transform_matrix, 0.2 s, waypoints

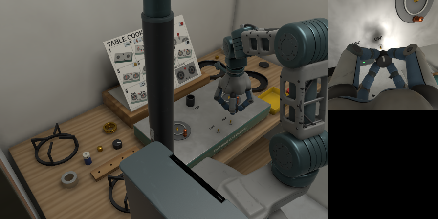R 379 279 160, 12 -2 -99, 55 -83 9, 29, tips 0 -24 155, 25 0 157, 0 24 157, -23 0 156. Base. Camera -338 -187 832, 49 60 -64, 76 -65 -2
matrix: 0.826 0.551 0.118 0.379 0.557 -0.830 -0.025 0.279 0.085 0.086 -0.993 0.160; gripper: 0.029; thumb: 0.000 -0.024 0.155; index: 0.025 0.000 0.157; middle: 0.000 0.024 0.157; ring: -0.023 0.000 0.156
base: 0.000 0.000 0.000

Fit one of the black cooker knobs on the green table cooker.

matrix: 0.825 0.552 0.120 0.378 0.559 -0.829 -0.025 0.280 0.086 0.088 -0.992 0.160; gripper: 0.014; thumb: 0.000 0.009 0.135; index: -0.025 0.000 0.112; middle: 0.001 -0.026 0.112; ring: 0.026 0.000 0.115
